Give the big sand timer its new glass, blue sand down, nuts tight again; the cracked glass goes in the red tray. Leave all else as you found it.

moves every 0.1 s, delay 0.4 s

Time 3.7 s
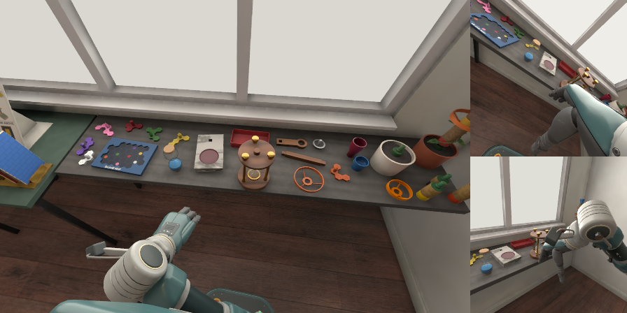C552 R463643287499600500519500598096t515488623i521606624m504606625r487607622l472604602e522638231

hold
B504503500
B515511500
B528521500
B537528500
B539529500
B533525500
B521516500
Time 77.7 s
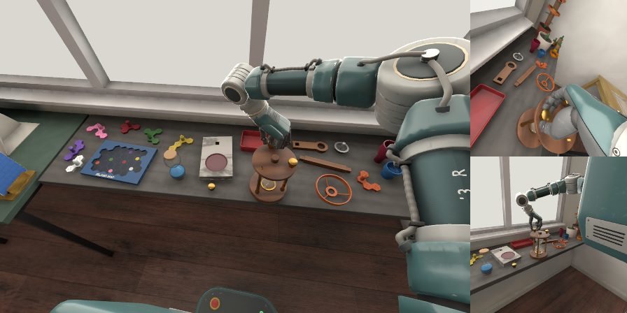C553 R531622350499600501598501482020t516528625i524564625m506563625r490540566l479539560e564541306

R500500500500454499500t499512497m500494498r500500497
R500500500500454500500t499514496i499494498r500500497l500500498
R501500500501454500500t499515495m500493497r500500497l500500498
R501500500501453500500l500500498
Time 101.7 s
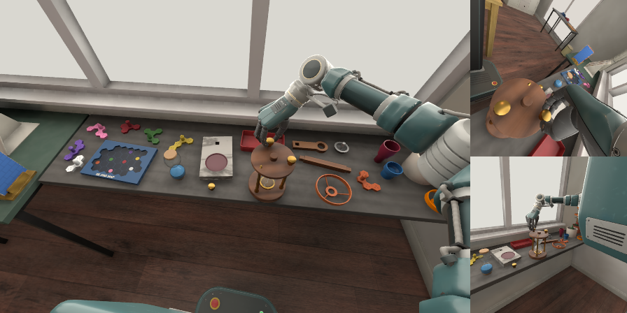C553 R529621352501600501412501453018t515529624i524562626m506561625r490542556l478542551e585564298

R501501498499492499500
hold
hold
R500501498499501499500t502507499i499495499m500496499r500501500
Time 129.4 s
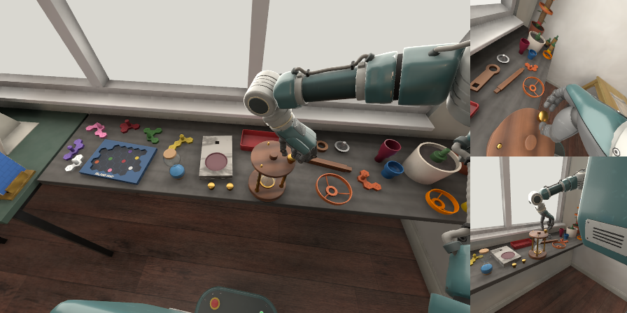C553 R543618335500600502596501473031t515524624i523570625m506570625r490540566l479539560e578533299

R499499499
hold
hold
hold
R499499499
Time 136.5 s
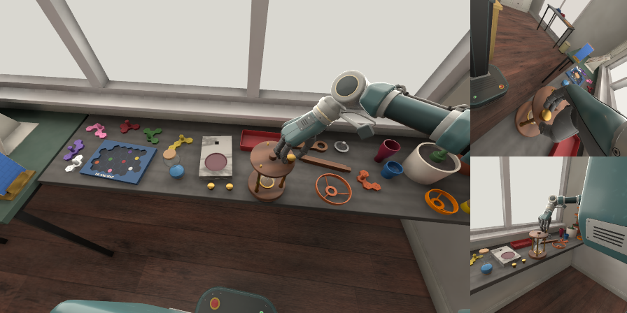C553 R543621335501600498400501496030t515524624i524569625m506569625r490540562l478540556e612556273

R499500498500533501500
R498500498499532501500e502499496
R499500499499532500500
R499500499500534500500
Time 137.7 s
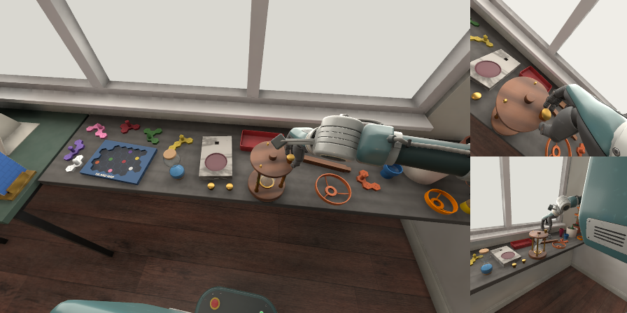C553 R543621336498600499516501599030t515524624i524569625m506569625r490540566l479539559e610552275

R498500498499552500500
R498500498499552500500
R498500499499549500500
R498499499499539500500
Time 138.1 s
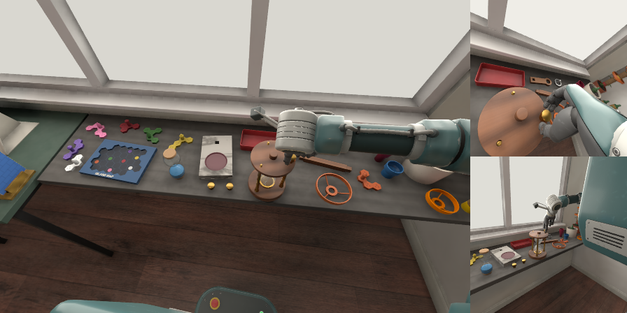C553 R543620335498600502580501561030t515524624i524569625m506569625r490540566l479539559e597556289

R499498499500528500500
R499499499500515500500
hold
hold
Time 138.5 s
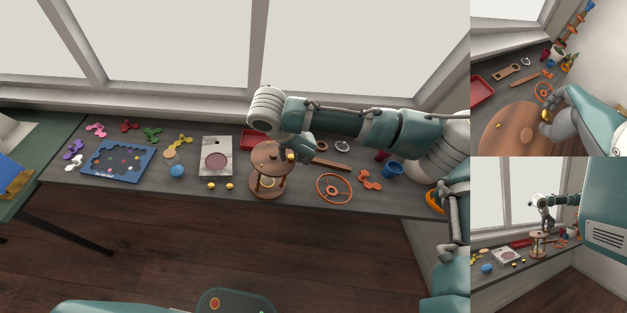C553 R543620335499600502600501491030t515524624i524569625m506569625r490540566l479539559e586557297

hold
hold
hold
R499501498
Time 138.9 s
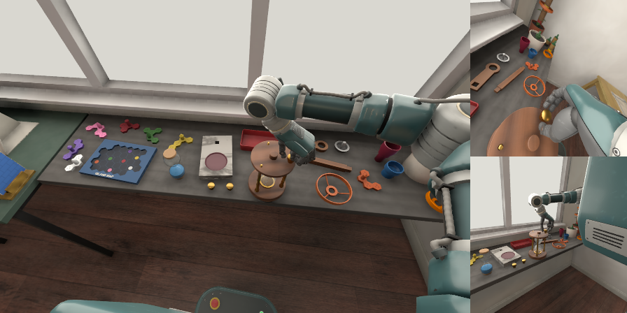C553 R543619335500600502596501472030t515524624i524569625m506569625r490540566l479539559e585556298

hold
R499500499
hold
hold
Rt500502500i500498500m500498500e499494501
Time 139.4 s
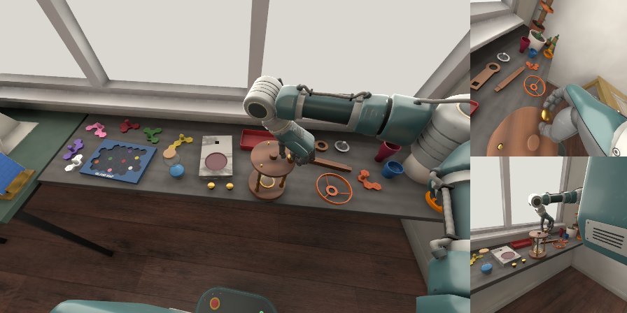C553 R543620335500600502596501473030t515524624i524569625m506569625r490540566l479539559e585556298

R499499499500498500500t500504500i500496500m500496500
R498499499500495500500t500504500i500496500
R499500499500486500500t500504500i500496500m500496500
R500500500500476500500t499504500i500496500m500496500
R500499499500465499500t499500500i499500500m500501500
R499500499500457499500t500504499i499499500m500500499
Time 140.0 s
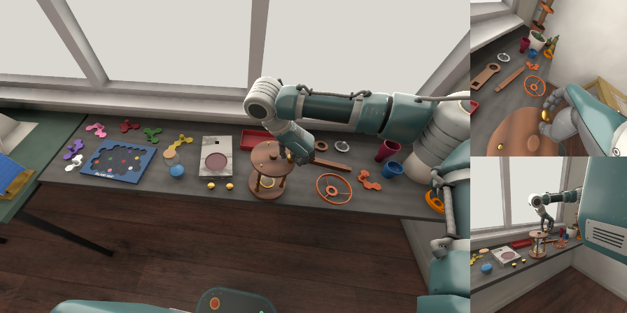C553 R543620335500600502597501475024t516527624i524566625m506566625r490540566l479539559e585555298

R499500499501454500500t500509498i499497499m500498499r500500497l500500498
R500500500501453500500t500511497i500495499m500496499l501500497
R500500500500453499500i500495498r500500497
R500500500500453499500t500511497i500495499m500495499r500500497l501501497
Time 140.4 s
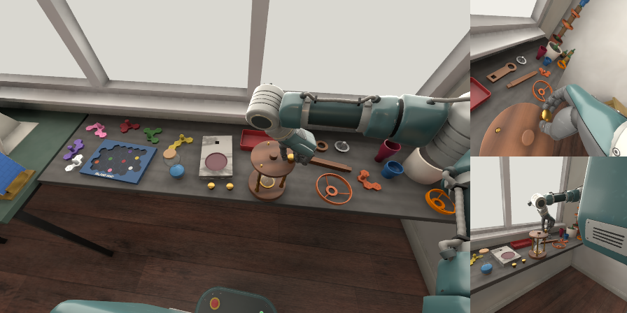C553 R543620335499600502599501517022t515528625i524565626m506564625r490540566l479539559e591551294

R500500500500453500500r500500497
R500500500501453500500i499495499r500500497l500500498
R500500500501453500500t499511497r500500497l500500498
R499500500500453500500
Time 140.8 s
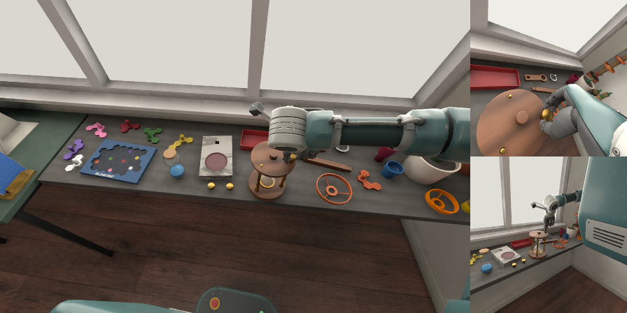C553 R543620335498600500564501577019t516530624i524564625m506564625r490540562l479539557e603549283

R499501500500453500500
R500500500500453500500r500501498l500501498
R499500500499457503500
R497499501497462505500
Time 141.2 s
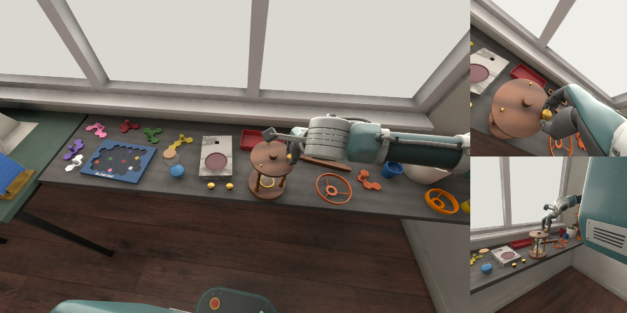C553 R543620335499600499498501600019t516530624i524563625m506563625r490540559l479540554e614549269

R497500500497460503500r499502499l500501499
R498501500502450499500
R499501500505444498500
R499501500504446499500
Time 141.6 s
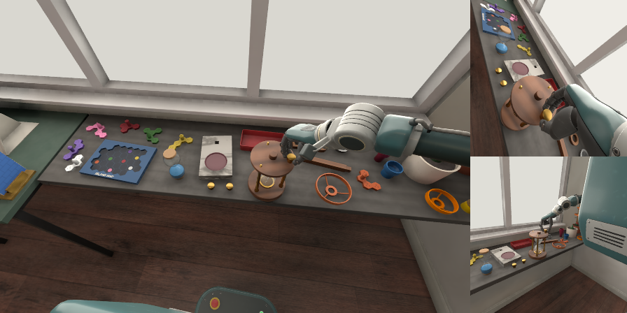C553 R543620335498600496437502577019t516530624i524563625m506563625r491541557l479541552e616547265

R498501500502450500500
R498501500501452500500
R498500500500452499500
R497501500500452498500
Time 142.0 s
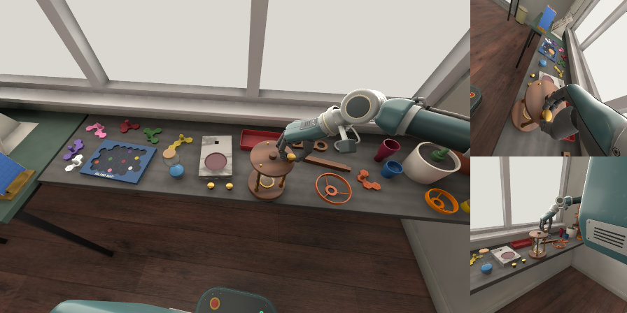C553 R543621335501600497401501515019t516529624i524563625m506563625r490542556l478541551e611556273

R497501499500453498500
R497500499500453498500t497511497r500501500
R498500499500460499500
R498501499500470499500
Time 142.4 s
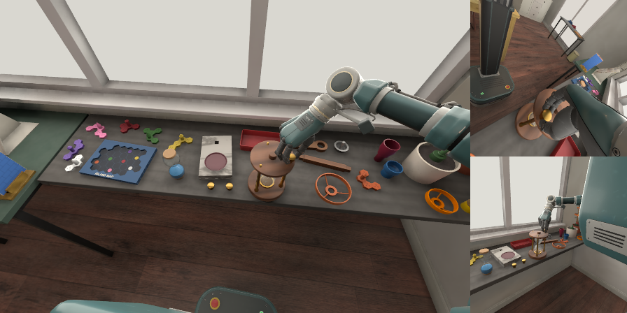C553 R543621336501600499416500446019t517529624i524563625m506563625r490542556l478541551e600559287

R498501499500483499500
hold
hold
Rt497509498i500496499m500497499
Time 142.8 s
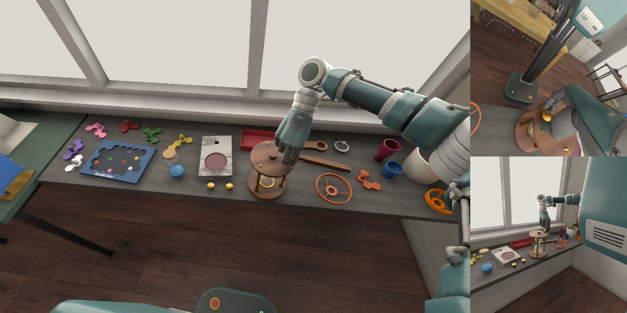C553 R543620335501600500463500407019t517529624i524563625m506563625r490543556l478541551e590560294

R499501499501502499500t499504499i500498499m500499499
R499501499501504499500t500499500i500501500m500501500
R499500499500508499500t500499500m500501500e504498497
R499500499500518499500t500498500i499502500m500502500
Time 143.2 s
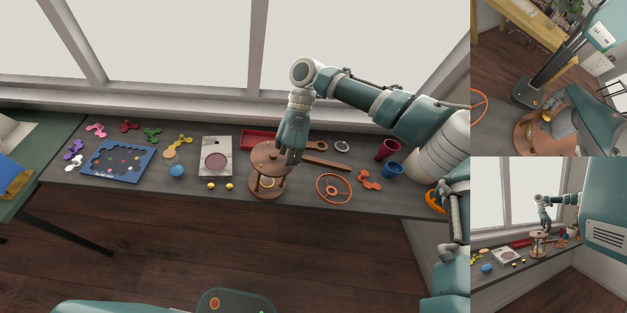C553 R543620335501600499472500404019t517529624i524563625m506563625r490543556l478541551e589560295

R499500500500529499500t500498500i500503500m500503500
R500499499500539500500t500497500i500504500m500504500e523503482
R501499499500547501500
R500499499500550501500t499499500m500502500r500500503l501498503e532501469
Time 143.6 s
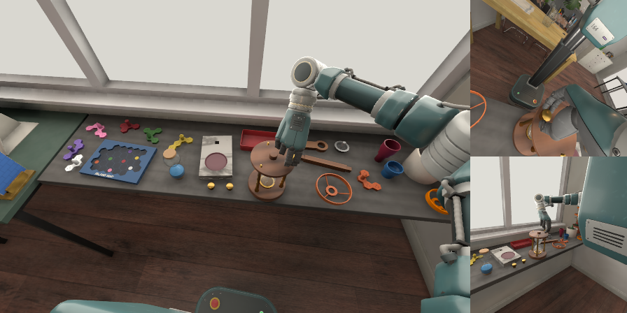C553 R543620335502600500463500407022t517527624i524565625m507564625r490543556l478541551e592559293

R500499500500551501500r500497506l500498505
R499498500500551501500t499500500r500499504l500499504e529495465
R500499499500550501500t499500500r500497504l500499505
R500499499500547500500m500501500r500498503
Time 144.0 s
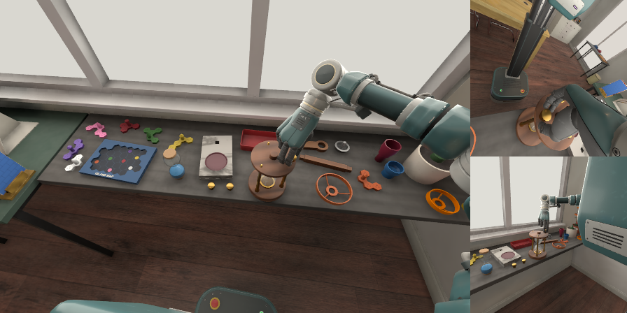C553 R543620335502600499416501446029t517525624i524569625m507568625r490543556l478541551e604560283

R499499500500543500500r500499503l501500503e515485477
R498499500501539501500r500500502
R499499499500536501500
R499500498500534500500r500501502l500500501e504485492
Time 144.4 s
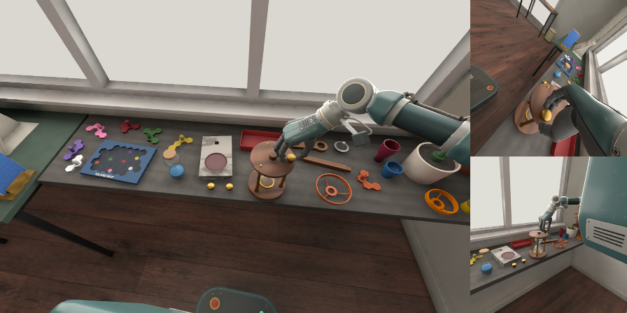C553 R543621335500600497402501518030t516524624i524569625m507569625r490540562l478539557e614558269

R499500498500533500500
R498499499499534500500
R499500499499535500500
R498500500500539500500
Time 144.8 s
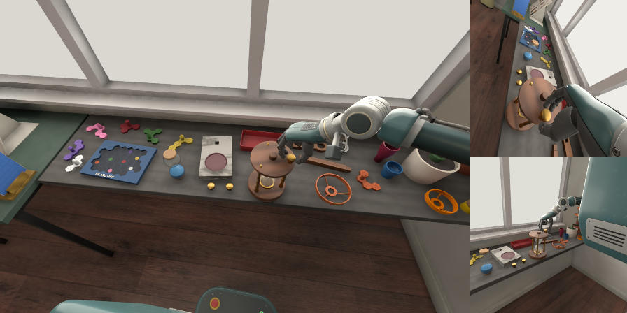C553 R543621336499600498427501569030t515524624i524569625m507570625r490539565l479539559e617551264

R499499500500544500500e489503520
R498499499500548500500
R498500499500550500500
R498500499500551500500e470505538
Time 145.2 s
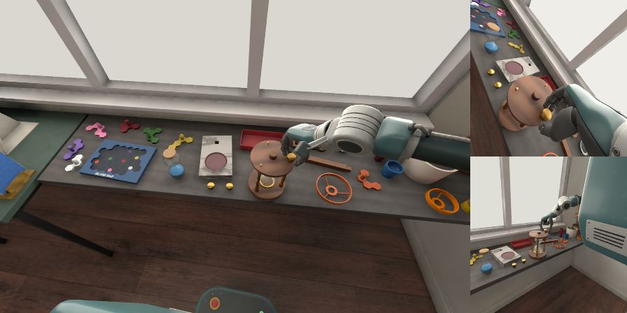C553 R543620335499600498471502596030t515524624i524569625m507570625r490540566l479539560e616552266

R499499499500552500500
R498499499499552500500e466505536
R498500498498551500500
R498499498499551500500
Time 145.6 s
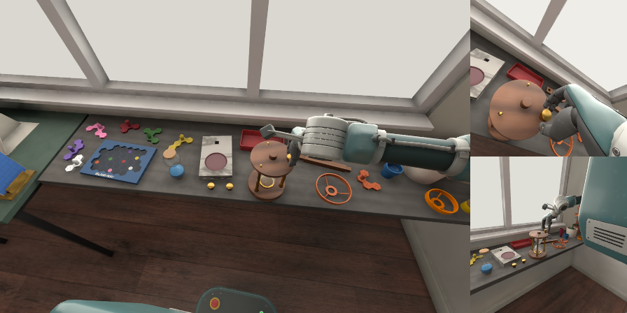C553 R543620336497600500541501591030t515524624i524569625m507570625r490540566l479539560e606554280

R498500498499552500500
R498499499499546500500
R498499499499535500500
R499498499500522500500
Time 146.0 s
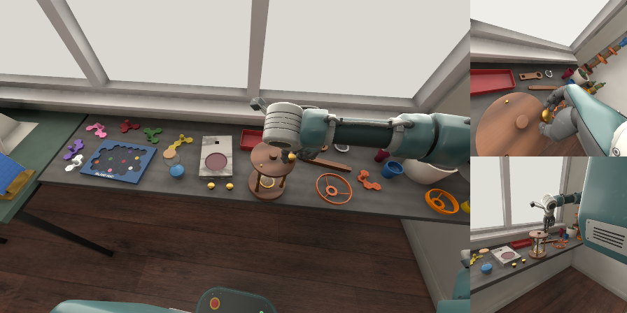C553 R543620336498600502593501537030t515524624i524569625m507570625r490540566l479539560e593558293

R499499499500510500500
hold
hold
Rt500502500i500497500m500498500e499494501
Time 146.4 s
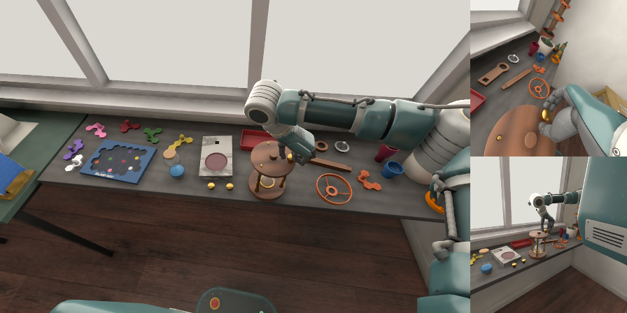C553 R543620335500600502597501477030t515524624i524569625m507570625r490540566l479539560e585557298

R499500499500498500500t500505500i500495500m500496500
R499500499500495500500i500495500m500496500
R499500499500487500500t500505500i500495500m500496500
R499499499500477499500t500502500i500499500m500496500
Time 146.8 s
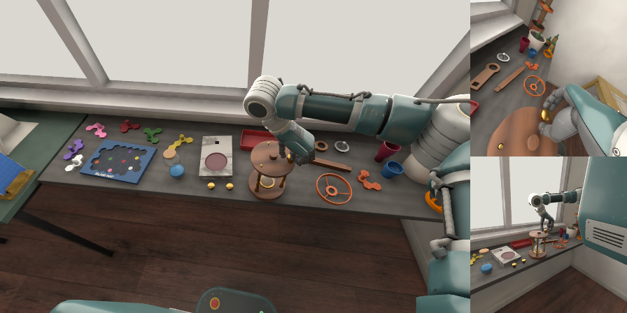C553 R543619335500600502596501472030t515524624i524569625m507570625r490540566l479539560e585555298

R499500499500466499500t499500500i499498500m500500501
R500500500501457500500t499505499i499496499m500499500r500500499l500500499
R500500500501454500500t500509497i499494498m500498498r500500497l501500497
R499500499500453499500t500512497i499494498m500495498
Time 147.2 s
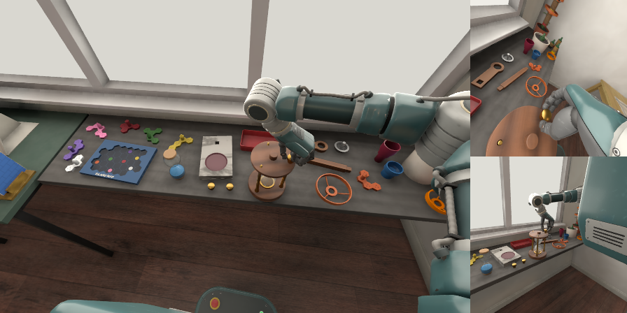C553 R543620335499600502599501487021t516529625i524565626m507565625r490540566l479539560e586554297

R500500499500453499500r500500497l501501497
R500500500500453500500t500512497i499494499r500500497l501500497
R500500500501453500500r500500497l500500498
R500501500501453500500r500500497l500500498
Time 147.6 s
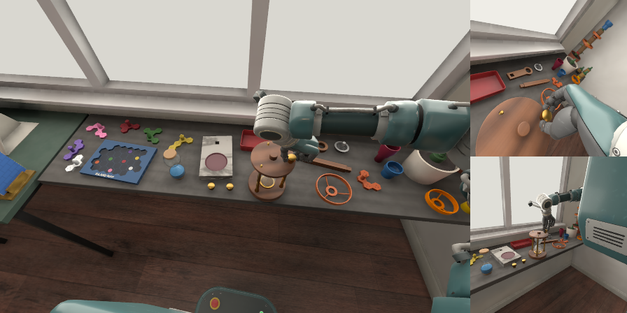C553 R543620336498600502588501548020t516529624i524563625m506564625r490540564l479539558e596550290

R500501500500453500500r500500497l500500498
R500500500500453500500
R500500500501453500500r500501498l500501498
R500500500501454500500
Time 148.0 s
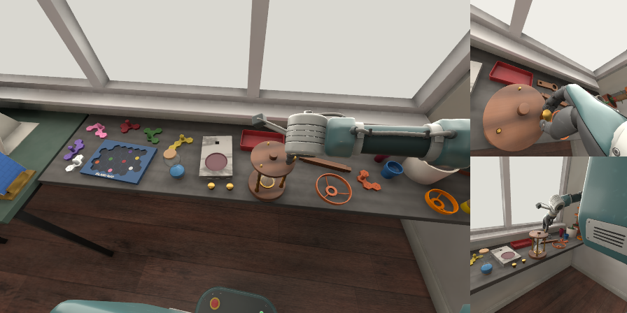C553 R543620336498600500535501594019t516530624i523563626m507564625r490540561l479539555e609549276

R500500501499457502500
R498500501497461504500t499511497m499495498r499501499l500501499
R498500501497460504500
R499501501501451500500
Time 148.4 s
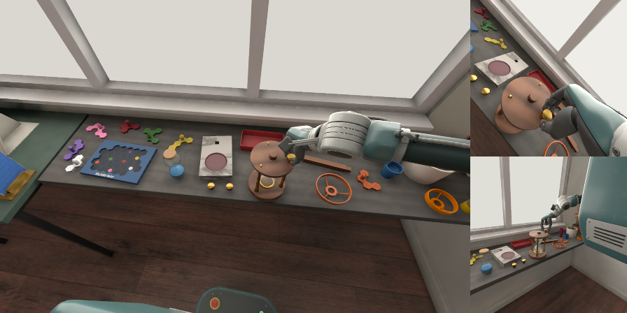C553 R542620335499600498465501594019t516530624i524563626m507564625r490541558l479540552e616548265

R499501501505445498500r500501499
R499500501504446499500
R498501501500450500500
R498501501499453500500
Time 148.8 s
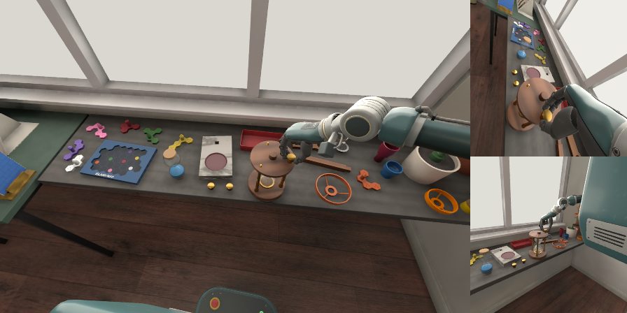C553 R542621335498600494417502555019t516530624i524563626m506564625r490542557l478541551e615551268

R498500501499453500500
R497500500500453500500
R497500500500453499500
R497500499500453499500
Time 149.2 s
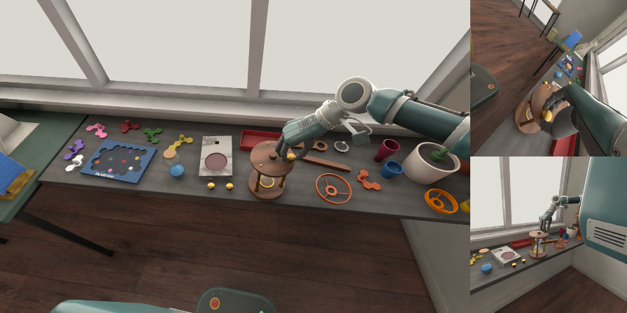C552 R543621336502600498402501480019t517530624i524563626m506563625r490542556l478541551e607558280

R497500499499460499500t497511497r500501499
R497500499499470499500
R497500499499482499500
hold
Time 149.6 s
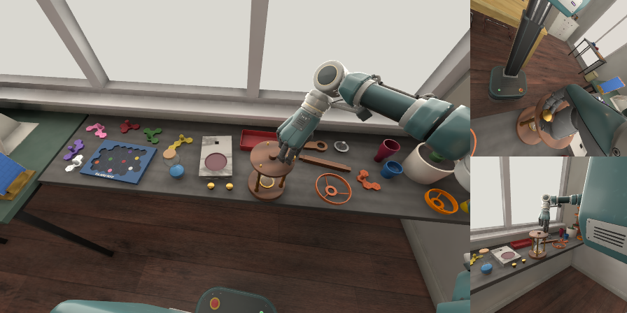C553 R543620336502600500438501421019t517530624i524563626m506564625r490542556l478541551e594560292

R497500499500498500500
hold
hold
R497500499499502500500t497510497m500497499
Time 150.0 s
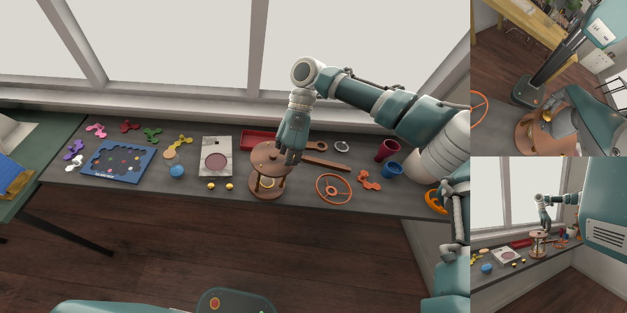C553 R543620335502600500472501404019t516530624i524563626m506564625r490543556l478541551e589560295

R498500499499503500500t499504499i500497499m500498499
R498500499500505500500t500499500i500501500m500501500
R497500499500508500500e503498498
R498500499500518500500t500498500i500502500m500502500
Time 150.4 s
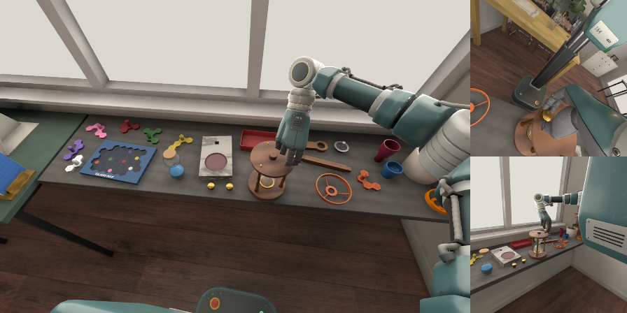C553 R543620335502600500473501404019t516530624i524563626m506564625r490543556l478541551e589560295

R499499499500529500500t500498500i500502500m500502500
R499499499500540501500t500496500i499504500m500504500
R500499499499547501500t500497500m500502500e529501475
R500499500499550501500i500504500m500502500r500499502l501498502
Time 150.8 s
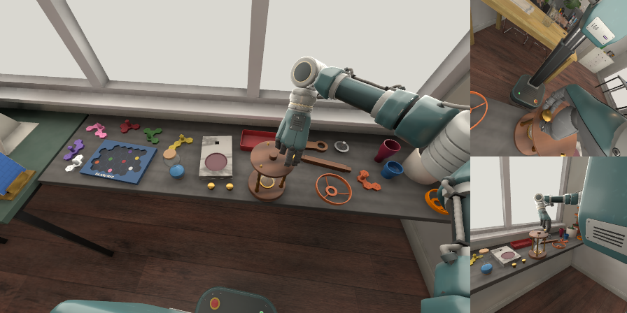C553 R543620335503600500463501407022t516528624i524565626m506565625r490543556l478541551e592559294

R499498500500551501500i500501499r500498506l501498505
R499499499500551501500r500498504l501498505e530495464
R500499499500551501500r500497504l500499503
R500499500500548501500t499500500r500498503l500500502
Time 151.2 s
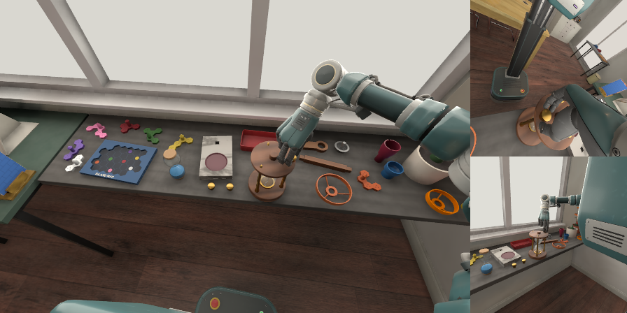C553 R543620335502600498422501438029t516525624i523568626m506568625r490543556l478541551e600560286

R499499500501544501500r500499503l500500502e515486477
R498499499500540500500
R498499499500537501500r500500502l500500502
R499501498500535501500
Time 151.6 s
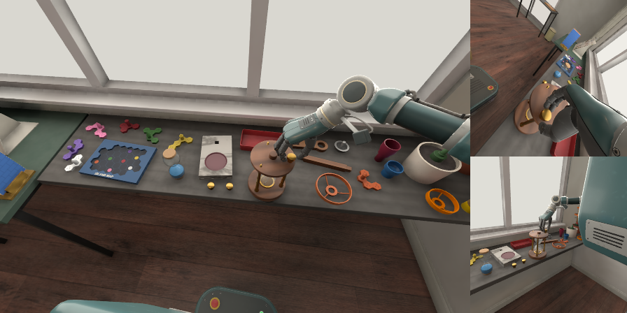C553 R543620335501600497402501519030t516524624i523569625m506569625r490540562l479539556e614557269

R499500498499534500500r500501501e503506495
R499499499499535500500r500501501
R499500500500537500500
R498499500501541500500
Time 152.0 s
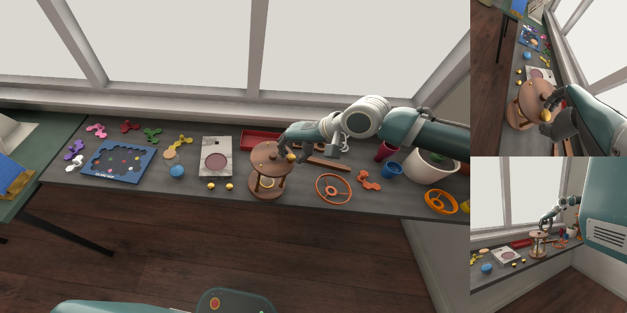C553 R543620336499600498429501570030t515524624i523569625m506569625r490539565l478539559e617552263

R498500499500546500500
R499500500500549500500e479505532
R499500500500551500500
R498499499499551500500
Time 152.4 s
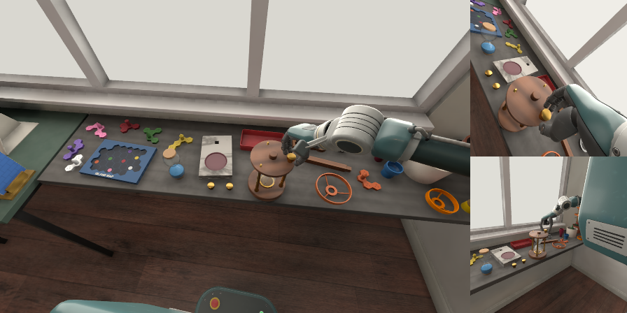C553 R543620336498600498475501597030t515524624i523569625m506569625r490540566l478539559e616556266

R498500498499551500500e465506538
R498500498499552499500e463493537
R498500498499552499500
R498499499499551500500
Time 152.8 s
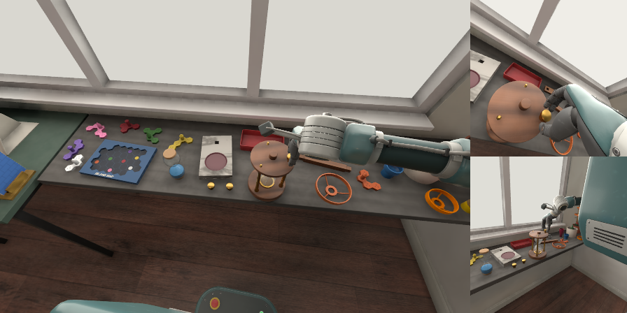C553 R543619336497600501546501589030t515524624i523569625m506569625r490540566l478539559e606559281

R498500498498551501500
R499499499499543500500
R498497500500531499500
R498499499500518500500
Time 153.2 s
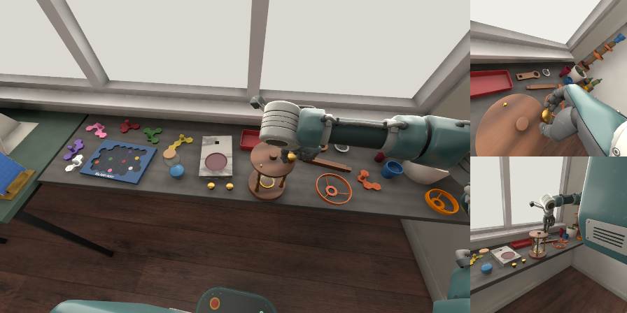C553 R543620336498600503595501531030t515524624i523569625m506569625r490540566l478539559e592561293

R499499499500507500500
hold
R499499499500500500500
hold
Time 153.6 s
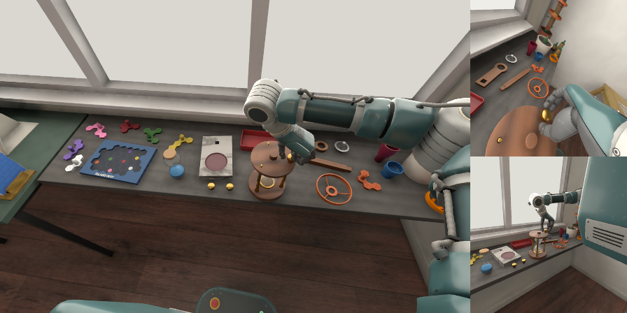C553 R543619335500600503597500476030t515524624i523569625m506569625r490540566l478539559e585556298

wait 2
R499500499t500501500e500495501
R499500499500498500500t500505500i500496500m501496500
R498500499500496500500t500505500
R499500499500489500500t500505500i500496500m500496500
